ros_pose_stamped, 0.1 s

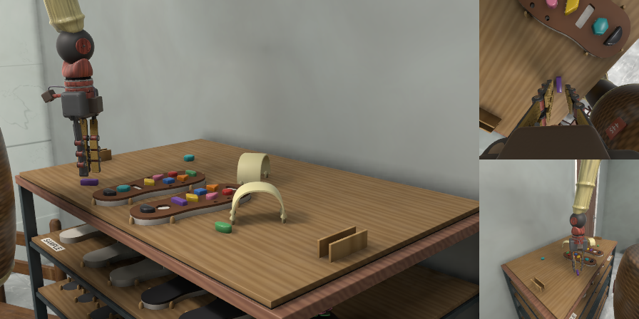R 389 -23 59, 0 0 -100, -84 -54 0, 25. Base. Camera -279 -1153 369, 71 67 -24, 68 -73 -3
pose: {position: {x: 0.3895, y: -0.0231, z: 0.0587}, orientation: {x: -0.877, y: 0.481, z: 0.000, w: 0.001}}
gripper: {position: 0.0255}
base: {forward: 0.0000, left: 0.0000, turn_left: 0.000}

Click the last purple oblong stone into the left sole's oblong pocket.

pose: {position: {x: 0.3903, y: -0.0238, z: 0.0422}, orientation: {x: -0.877, y: 0.481, z: -0.001, w: 0.001}}
gripper: {position: 0.0085}
